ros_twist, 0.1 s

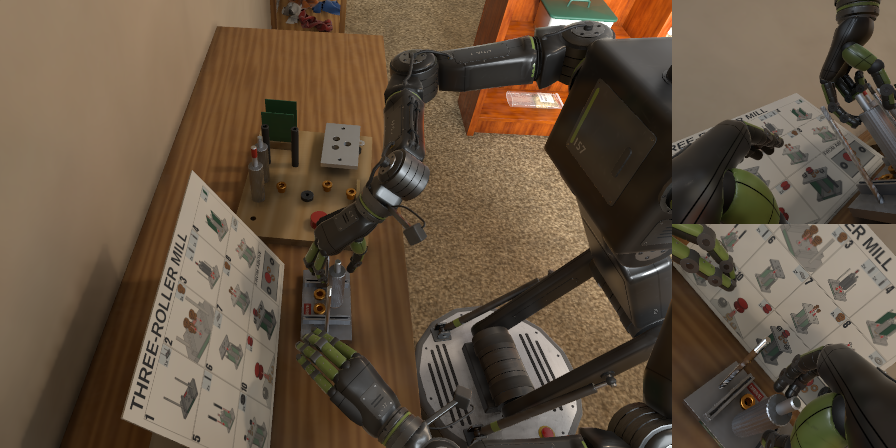R 546 41 125, 1 1 -100, 99 15 1, 38, tips 15 20 124, 24 74 126, 6 74 125, -10 40 66, -21 39 59. L 581 207 107, 44 -67 -60, -42 43 -80, 96, tips 15 12 123, 21 -106 124, 4 -106 125, -13 -107 122, -28 -104 102. Base. Camera 668 555 839, -14 -65 -74, -99 16 5

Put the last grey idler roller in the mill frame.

right_twist: {linear: {x: -0.001, y: -0.007, z: 0.107}, angular: {x: 0.00, y: 0.00, z: 0.00}}
right_gripper: {position: 0.038}
right_thumb: {thumb_x: 0.000, thumb_y: 0.000, thumb_z: 0.000}
right_index: {index_x: 0.000, index_y: 0.000, index_z: 0.000}
right_middle: {middle_x: 0.000, middle_y: 0.000, middle_z: 0.000}
right_ring: {ring_x: 0.000, ring_y: 0.000, ring_z: 0.000}
right_little: {little_x: 0.000, little_y: 0.000, little_z: 0.000}
left_twist: {linear: {x: 0.000, y: 0.000, z: 0.000}, angular: {x: 0.00, y: 0.00, z: 0.00}}
left_gripper: {position: 0.096}
left_thumb: {thumb_x: 0.000, thumb_y: 0.000, thumb_z: 0.000}
left_index: {index_x: 0.000, index_y: 0.000, index_z: 0.000}
left_middle: {middle_x: 0.000, middle_y: 0.000, middle_z: 0.000}
left_ring: {ring_x: 0.000, ring_y: 0.000, ring_z: 0.000}
left_little: {little_x: 0.000, little_y: 0.000, little_z: 0.000}
cmd_vel: {linear: {x: 0.000, y: 0.000}, angular: {z: 0.00}}
